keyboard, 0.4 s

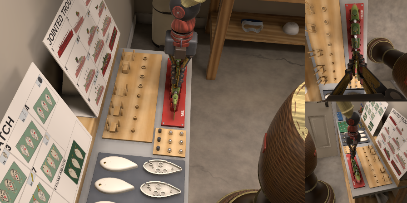R 98 747 745, 1 100 1, 100 -1 -9, 2. Base. Camera 852, 2 76 65, 100 -2 0

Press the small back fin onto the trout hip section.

> f2 x2
